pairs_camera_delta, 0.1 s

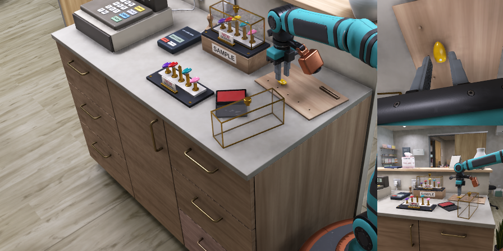R 336 -182 1853, 10 77 63, 82 -42 38, 29. Base. Camera 1971, -10 -77 -63

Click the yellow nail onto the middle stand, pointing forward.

position x=+0 y=+5 z=+4 | base forward=+0 left=+0 turn_left=+0.0
